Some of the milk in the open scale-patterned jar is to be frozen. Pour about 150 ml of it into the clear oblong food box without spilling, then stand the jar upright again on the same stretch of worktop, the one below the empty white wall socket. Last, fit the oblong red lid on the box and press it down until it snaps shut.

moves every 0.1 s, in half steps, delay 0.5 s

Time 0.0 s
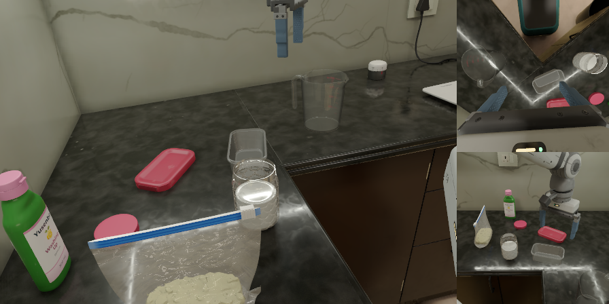C530 R530548435500600500459500409110e597455381

hold
R497500494500498498500
R491502485498496496500
R481506468497490492500
R471510451495486487500
R460514432494480483500
R452518417494476479500
R448520409494474477500
R447522407494472475500
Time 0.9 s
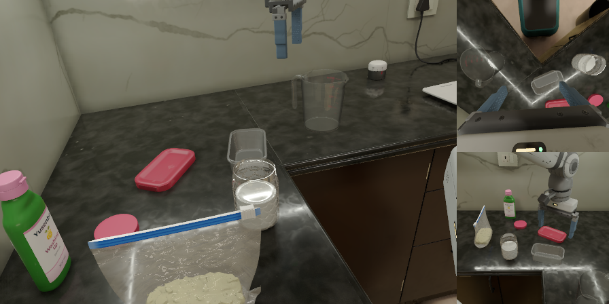C530 R529548432503600499462500408110e596456381

R448522411494472473500
R450522413496472474500
R452524415498472474500
R456524417498470474500
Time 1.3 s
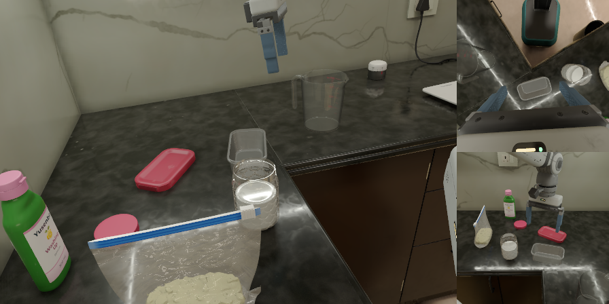C530 R519551416517598496477500403110e586458381

R455526421500472474500
R457528428502472474500
R460530432504472474500
R464530434504472474500
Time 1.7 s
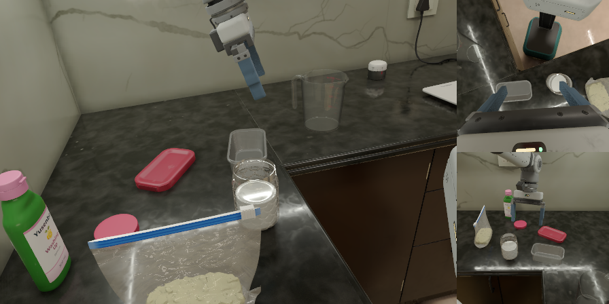C530 R509556399536593499497501400110e570465377

R467532441506472474500
R471536445506472474500
R476540454508472475500
R482544462510472475500
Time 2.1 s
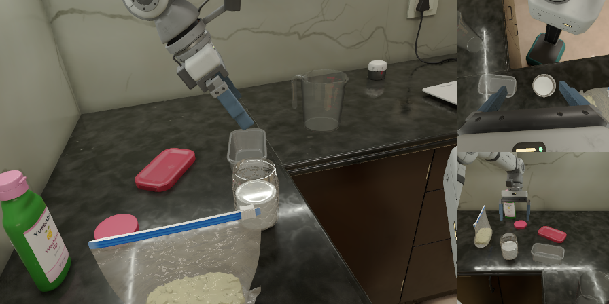C530 R500561384552585510518500402110e554475370

R491546473512472477500
R499548486512474479500
R504542496509480485500
R508532503505486490500
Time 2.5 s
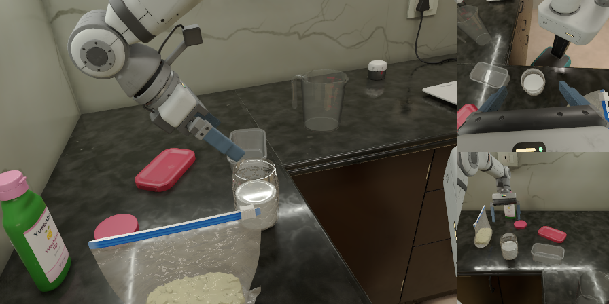C530 R493568373563573525537500407110e541488361

R506518505503492494500
hold
hold
hold
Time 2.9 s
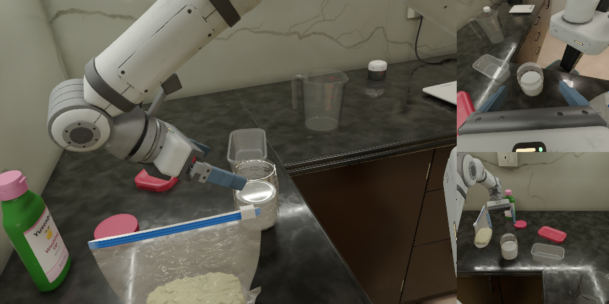C530 R492578369567561542553500415110e534498354

R502500500
R506506505
R511516511
R522532520
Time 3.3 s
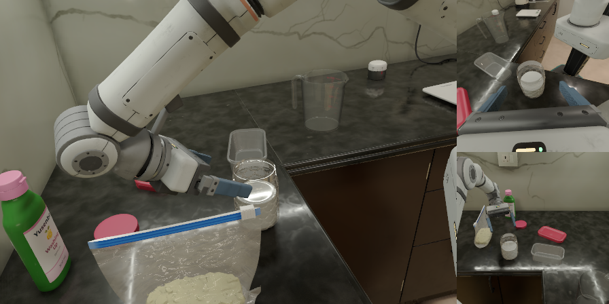C530 R493580369567559545556500417110e533499353

R533546529
R543554538
R546554541
R541544532
R534532523
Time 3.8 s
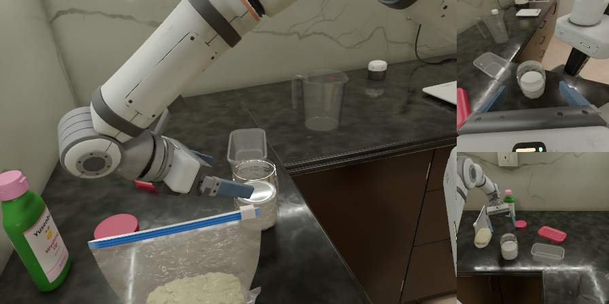C530 R495582371567559545556500417110e533499354

R525522516
R517516512
R507508507
hold
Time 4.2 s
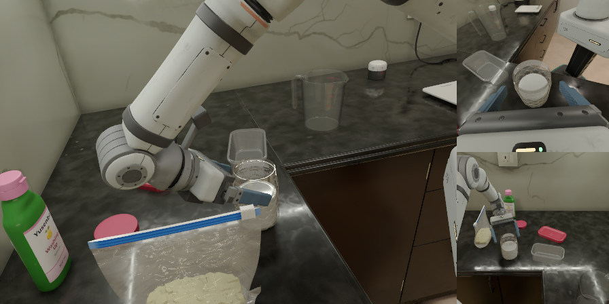C530 R503593378567559545556500417110e533498358

hold
hold
R500500498500500500460
R500500500500500500460
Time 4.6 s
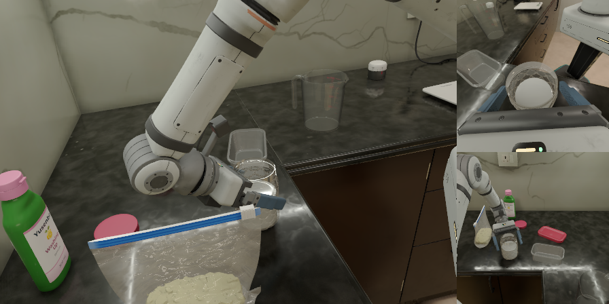C530 R508597381567559545556500417110e533498359

R502500500500500500460
R502498500500500500460
R500498500500500500460
R500500500500500500460
R500500500500500500460
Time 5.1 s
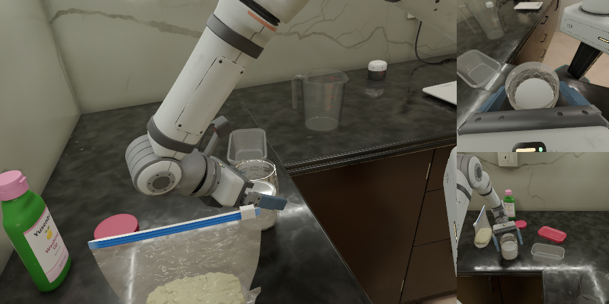C530 R508598381567559545556500417109e533498359

R500500500500500500490
R500500500500500500490
R500500500500500500490
hold
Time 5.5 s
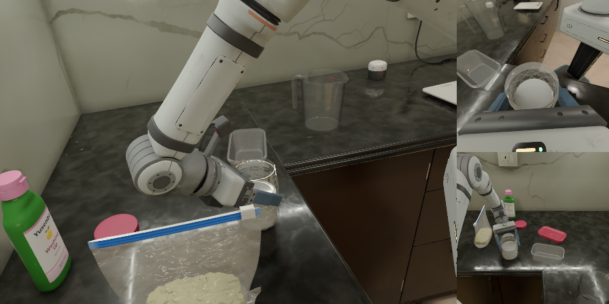C530 R508597381567559545556500417077e534497359

hold
hold
hold
R500490500
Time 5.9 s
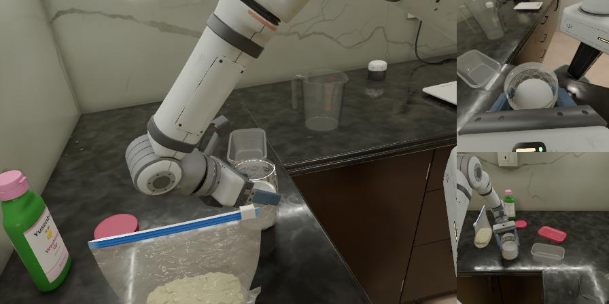C530 R508597381567559545556500417077e534497359

R500478502
R499456506500498500500
R496440516498496502500
R489444535490492501500
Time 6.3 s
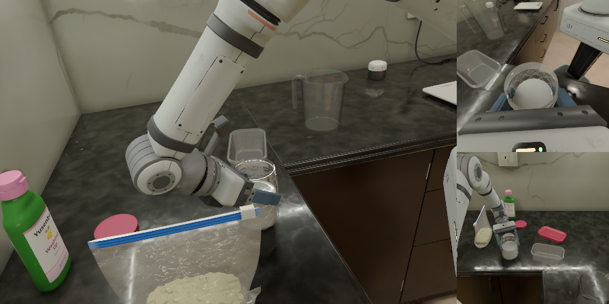C530 R508597381567559545556500417077e534497359

R485464555482488500500
R485488555474488502500
R488502539468490503500
R492508525463492505500
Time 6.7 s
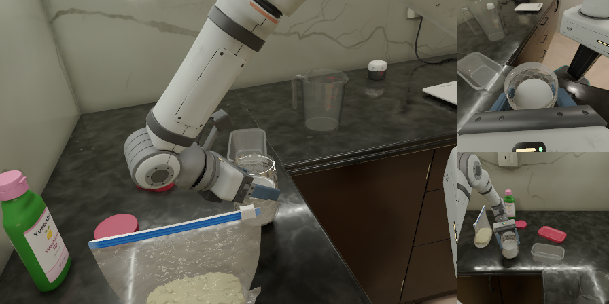C530 R508592382567559545556500417077e537493360

R492508519461494504500
R495508516462496502500
R497508512466496503500
R497506508476498502500
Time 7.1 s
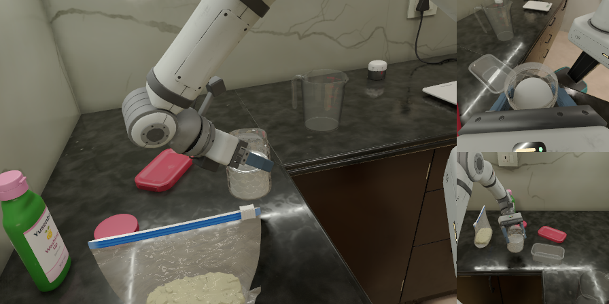C530 R505586392563566541562489423077e540488367

R498502504484500502500
R498498502492500501500
hold
hold
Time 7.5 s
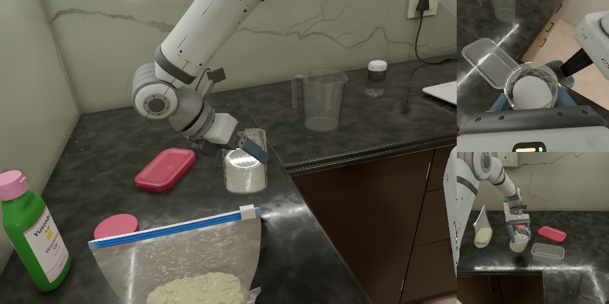C530 R504588395560577524566471431077e542487374

hold
R502498502494500499500
R501496508488500501500
R503496514478500500500
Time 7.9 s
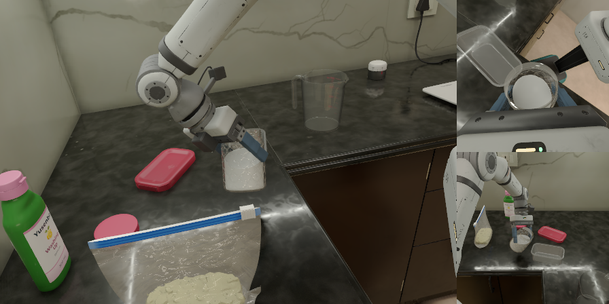C530 R503589397558580516567465434077e542487376

R502496520474500502500
R504498520470500501500
R502498520472500501500
R502498518474500502500
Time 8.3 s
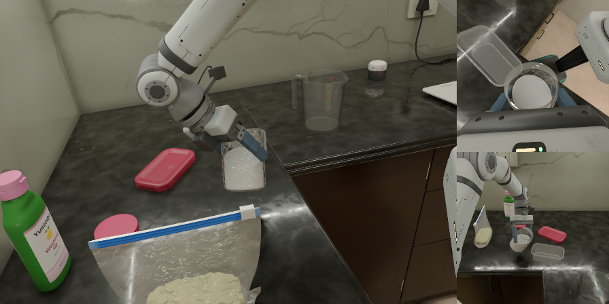C530 R503589397558580514567463435077e542487377

R501498514476500502500
R501498512478500500500
R501496508482500500500
R501496506484500500500
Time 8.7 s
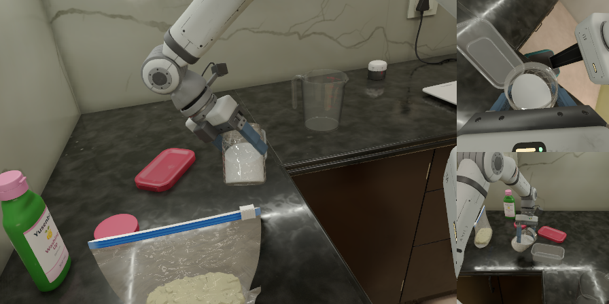C530 R504589400557582499567452443077e543487384

R502496504484500500500
R501496506484500500500
R499496506486500501500
R502496504488500501500
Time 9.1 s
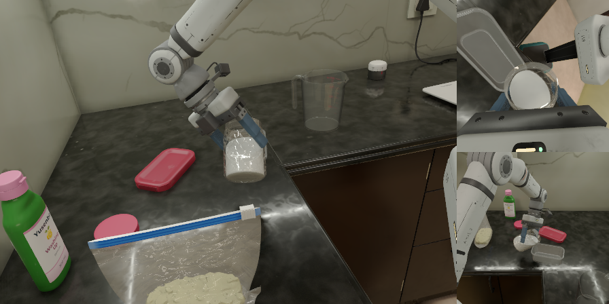C530 R504589403557581486568444452077e543489389

R502496504490500501500
R502496504492500499500
R500496504494500499500
R500498502494500499500
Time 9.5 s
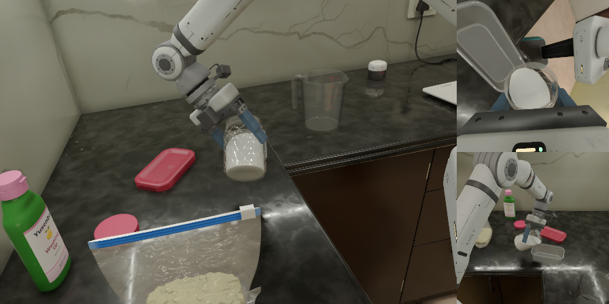C530 R504588405556580477568440458077e543490392

R500498502494500501500
R502496504492500501500
R502496504492500501500
R502498504492500499500
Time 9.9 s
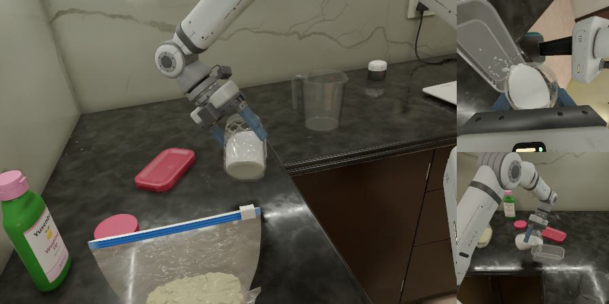C530 R504588405556578472568437462077e543491394

R500498504494500499500
R500498504494500499500
R502496504492500501500
R502496504492500501500
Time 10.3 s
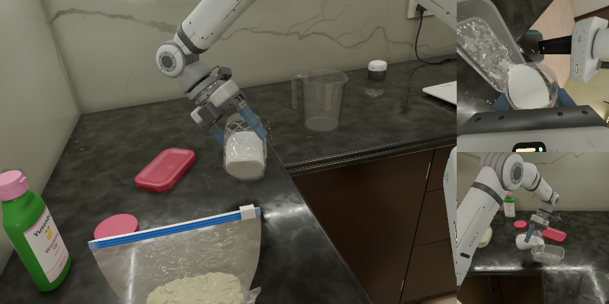C530 R504588406555577468569436465077e543492395

R502496504492500501500
R500498504494500499500
R500498504494500499500
R500498504492500499500
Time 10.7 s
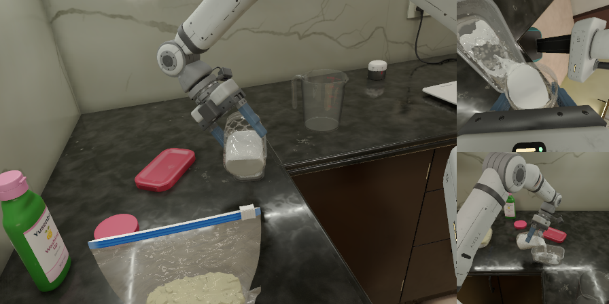C530 R504588407555575465569435468077e543493397

R502498504492500501500
R502500504492500501500
R502498504494500501500
R502498504492500499500
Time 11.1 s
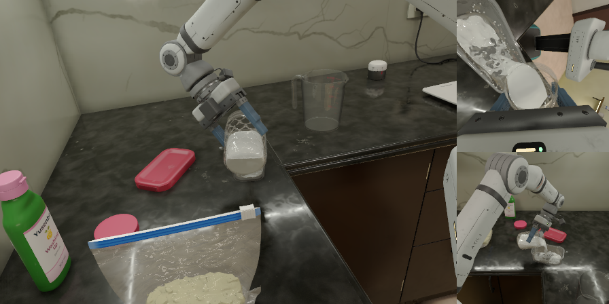C530 R504587408555574461569434471077e543494398

R500498504492500499500
R500500504492500499500
R500498502494500501500
R502498502494500501500
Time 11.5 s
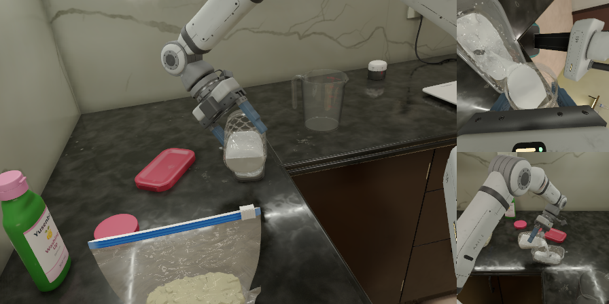C530 R504587409555572457569432475077e543495400

R502498502494500499500
R500500498500500500500
R499500494510500499500
R499498486524500500500
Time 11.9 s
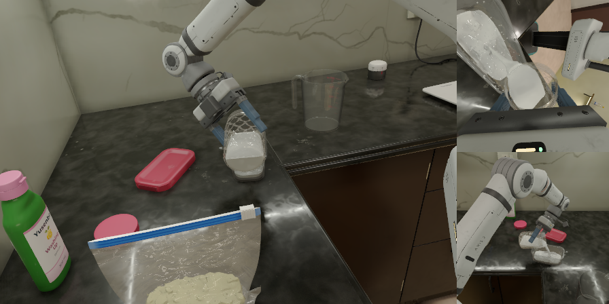C530 R504587409555570454569431478077e542497402

R500498482534500499500
R500500478538500498500
R498502478540500498500
R498504480540500498500
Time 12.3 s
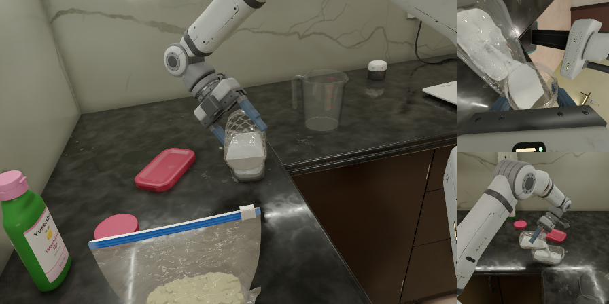C530 R504588410554569453570431479077e542497402

R498502482540500500500
R500502482540500498500
R500500478540500498500
R498498474538500498500
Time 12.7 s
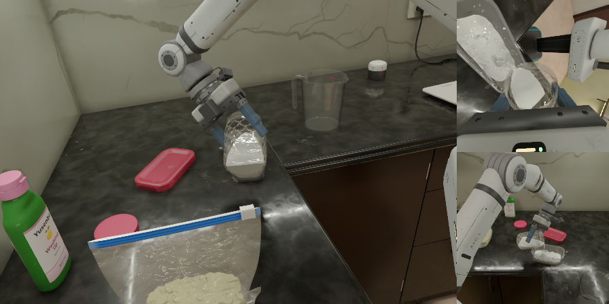C530 R504588406556578470568437463077e543491393

R498496474538500498500
R498496476540500498500
R500494478540500498500
R502492480540502498500
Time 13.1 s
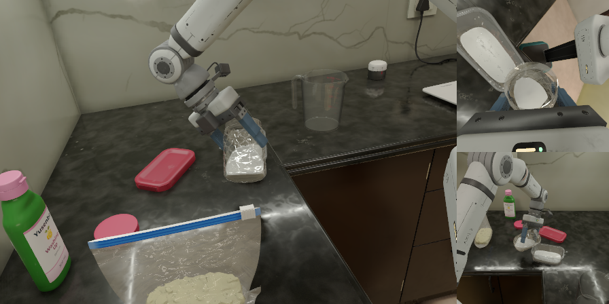C530 R504589402557582494567449447077e543487384

R504490484540502498500
R505490484541504496500
R508488483539506496500
R511490467536510497500
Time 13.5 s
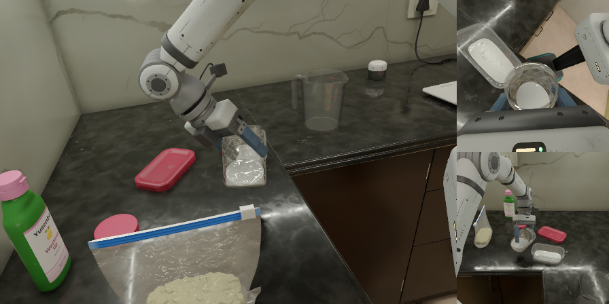C530 R504589397559579517567465434077e542487375

R517494451532512497500
R517520443524512496500
R515544451514512497500
R507554471
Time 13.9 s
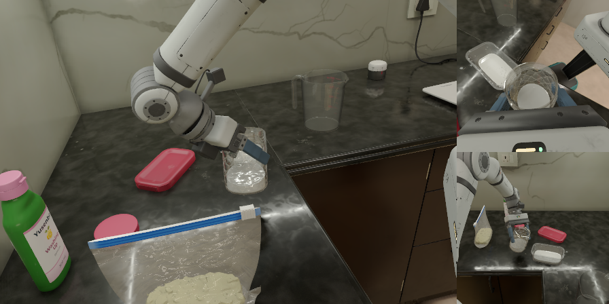C530 R504587394561570537564484425077e540488367

R503546486502504500500
R502532496
R500520498
R500508500
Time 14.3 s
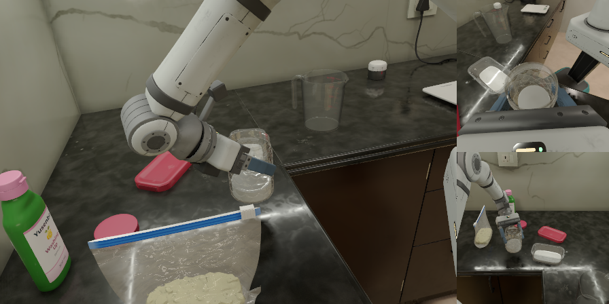C530 R507588384566560546558499419077e537493360

hold
hold
R500500500
hold
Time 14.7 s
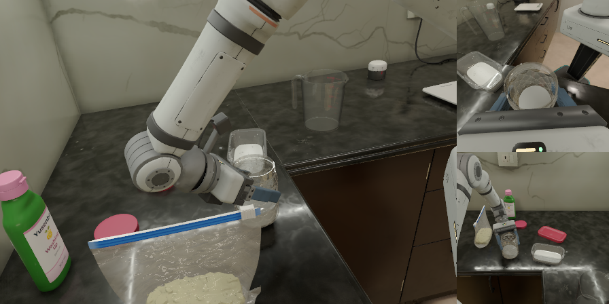C530 R508597381567559545556500417077e534497359

hold
hold
hold
hold
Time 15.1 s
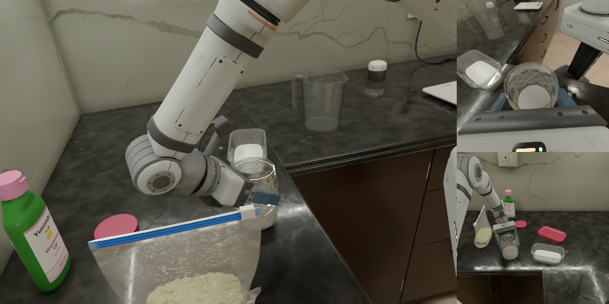C530 R508597381567559545556500417077e533498359

hold
hold
hold
R500500500500500500533
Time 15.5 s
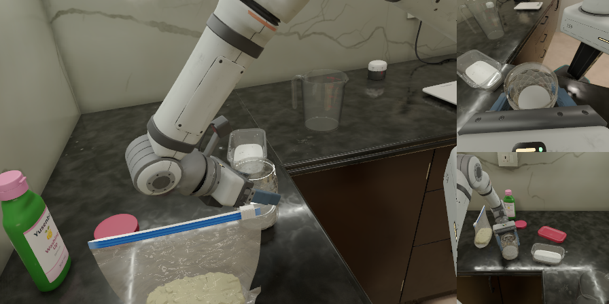C530 R508597381567559545556500417077e534498359

hold
hold
hold
hold
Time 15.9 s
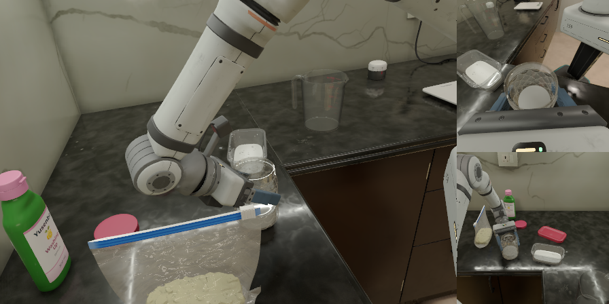C530 R508597381567559545556500417077e534498359

hold
hold
hold
hold
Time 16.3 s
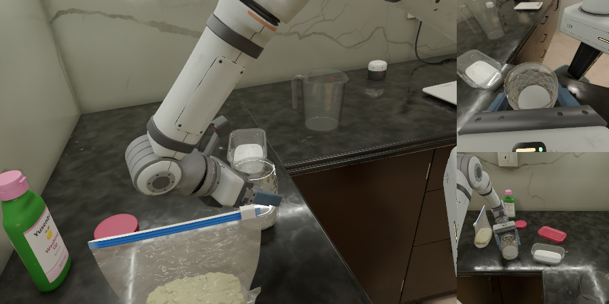C530 R508597381567559545556500417094e533498359

hold
R494494495498500502500
R485486491495500506500
R468470481493498511500
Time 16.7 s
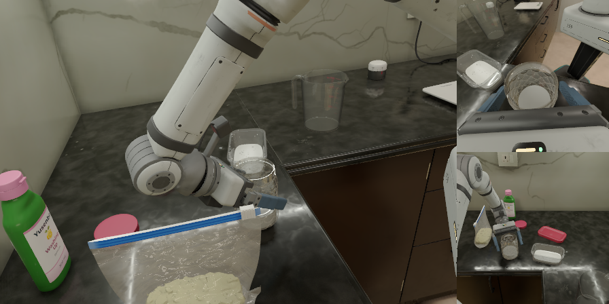C530 R508597381567559545556500417110e533498359

R450456475491498515500
R434444476484496521500
R423440485481494526500
R423446505479492528500
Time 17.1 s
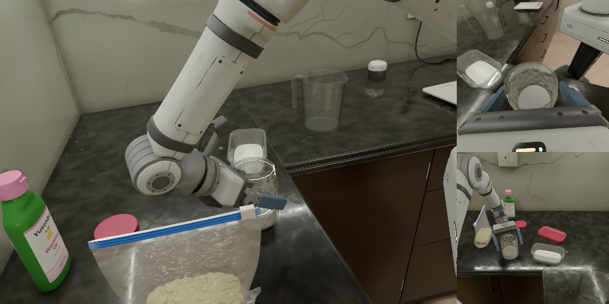C530 R507597381567560545556499417110e534497359

R427458525479490528500
R435476552477486526500
R441488573477484526500
R445496587477482526500
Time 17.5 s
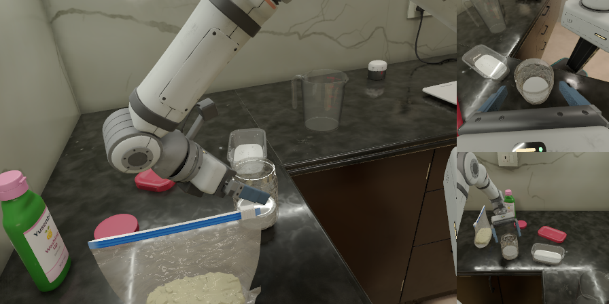C530 R496588377558571540558499418110e538492359

R445502593477480526500
R445508595478478524500
R447512595478476520500
R447518595478476518500
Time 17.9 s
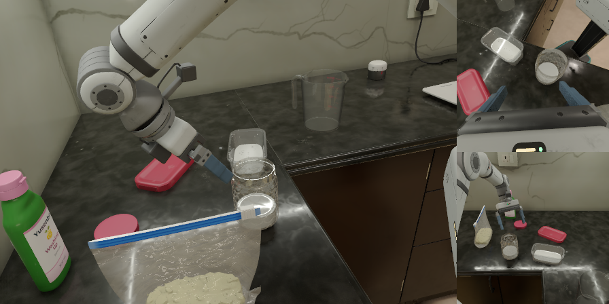C530 R482580383540586532564499423110e541487366

R449524594478474516500
R449534590478472516500
R454540584481470514500
R459542572483474510500
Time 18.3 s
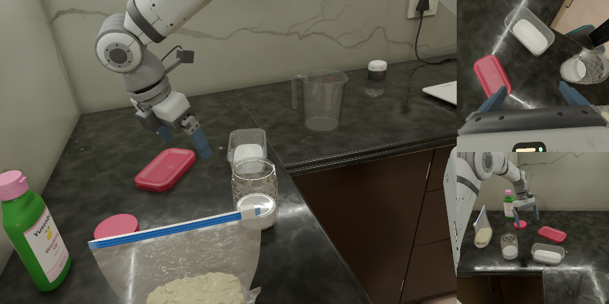C530 R471581402520595522574500433110e542488378

R466538559487478507500
R476530540489484505500
R488518525494490503500
R495508512498494502500
